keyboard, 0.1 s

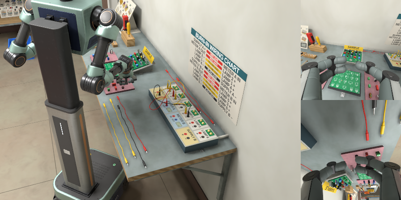R -153 1081 1674, -3 90 44, -99 3 -12, 18, tips 0 -18 130, 12 17 130, -12 17 131. L -391 874 1940, 82 33 46, 49 0 -87, 18, tips 0 18 130, 12 -17 130, -12 -17 130. Base. Camera 1197, 0 59 81, 100 0 0

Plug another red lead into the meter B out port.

R> a14 f15 s4 i1 e3 j4
